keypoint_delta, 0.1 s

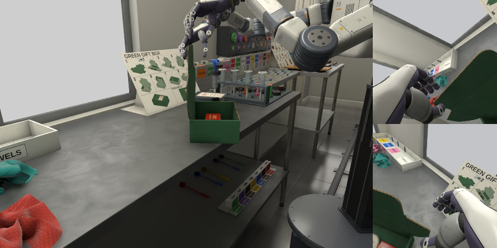R 30 86 1112, -3 88 -47, -100 2 10, 68, tips 15 5 125, 21 88 126, 4 89 126, -13 89 122, -27 89 109. L 39 11 904, -26 88 -40, 96 25 -8, 31, tips 15 -24 124, 21 -70 126, 4 -70 125, -12 -71 121, -28 -72 109. Base. Camera 348, -1 33 94, 100 2 0

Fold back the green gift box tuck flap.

R500500500505501500496501501t500500500m500500500l500502500 L488505513502501500494499501t500500500i500500500m500500500r500500500l500500500 B500500500
